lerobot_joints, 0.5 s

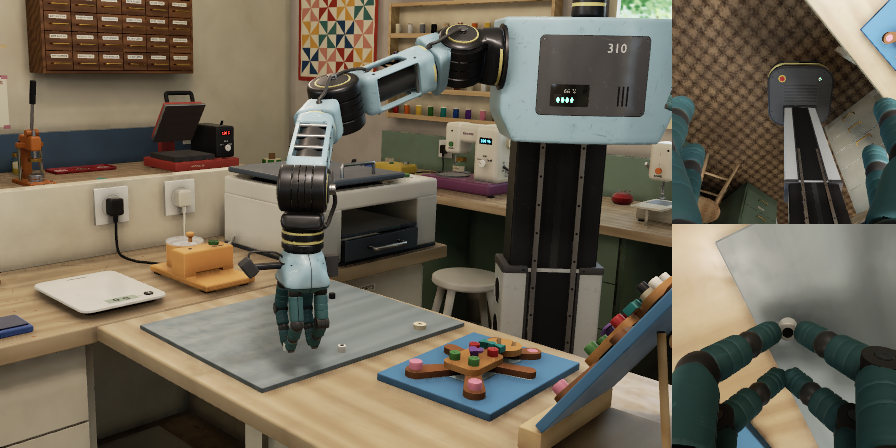R joints 55 60 -71 60 -100 71 -24, 499 -496 54, 1 -1 -100, -92 -39 0, 7, tips 18 -9 131, 19 14 131, -19 6 130, -19 -5 131. L joints 110 39 -83 110 -68 103 -16, 396 111 399, 0 0 -100, 0 -100 0, 112, tips 19 66 131, 19 -66 131, -19 -66 131, -19 66 131. Torso joints 853. Base. Camera 1587 -415 455, -98 -3 -21, -3 100 2
{"right_j1.pos": 55.2, "right_j2.pos": 59.5, "right_j3.pos": -70.9, "right_j4.pos": 59.7, "right_j5.pos": -99.6, "right_j6.pos": 71.2, "right_j7.pos": -23.8, "right_grip.pos": 6, "right_thumb_x.pos": 18.4, "right_thumb_y.pos": -8.9, "right_thumb_z.pos": 131.1, "right_index_x.pos": 18.6, "right_index_y.pos": 14.2, "right_index_z.pos": 130.6, "right_middle_x.pos": -18.6, "right_middle_y.pos": 6.3, "right_middle_z.pos": 130.3, "right_ring_x.pos": -18.6, "right_ring_y.pos": -5.2, "right_ring_z.pos": 130.7, "left_j1.pos": 109.7, "left_j2.pos": 39.3, "left_j3.pos": -82.7, "left_j4.pos": 109.6, "left_j5.pos": -68.5, "left_j6.pos": 103.0, "left_j7.pos": -16.1, "left_grip.pos": 100, "left_thumb_x.pos": 18.6, "left_thumb_y.pos": 66.1, "left_thumb_z.pos": 131.0, "left_index_x.pos": 18.6, "left_index_y.pos": -66.1, "left_index_z.pos": 131.0, "left_middle_x.pos": -18.6, "left_middle_y.pos": -66.1, "left_middle_z.pos": 131.0, "left_ring_x.pos": -18.6, "left_ring_y.pos": 66.2, "left_ring_z.pos": 131.0, "t1.pos": 853.0, "forward.pos": 0.0, "left.pos": 0.0, "turn_left.pos": 0.0}

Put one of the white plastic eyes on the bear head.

{"right_j1.pos": 56.5, "right_j2.pos": 64.0, "right_j3.pos": -73.9, "right_j4.pos": 91.4, "right_j5.pos": -104.9, "right_j6.pos": 76.0, "right_j7.pos": 6.0, "right_grip.pos": 0, "right_thumb_x.pos": 18.4, "right_thumb_y.pos": -1.8, "right_thumb_z.pos": 128.3, "right_index_x.pos": 18.6, "right_index_y.pos": 2.6, "right_index_z.pos": 126.0, "right_middle_x.pos": -18.6, "right_middle_y.pos": -3.3, "right_middle_z.pos": 125.6, "right_ring_x.pos": -18.6, "right_ring_y.pos": 5.4, "right_ring_z.pos": 125.9, "left_j1.pos": 109.7, "left_j2.pos": 39.3, "left_j3.pos": -82.7, "left_j4.pos": 109.6, "left_j5.pos": -68.6, "left_j6.pos": 102.9, "left_j7.pos": -16.1, "left_grip.pos": 100, "left_thumb_x.pos": 18.6, "left_thumb_y.pos": 66.1, "left_thumb_z.pos": 131.0, "left_index_x.pos": 18.6, "left_index_y.pos": -66.1, "left_index_z.pos": 131.0, "left_middle_x.pos": -18.6, "left_middle_y.pos": -66.1, "left_middle_z.pos": 131.0, "left_ring_x.pos": -18.6, "left_ring_y.pos": 66.2, "left_ring_z.pos": 131.0, "t1.pos": 853.7, "forward.pos": 0.0, "left.pos": 0.0, "turn_left.pos": 0.0}
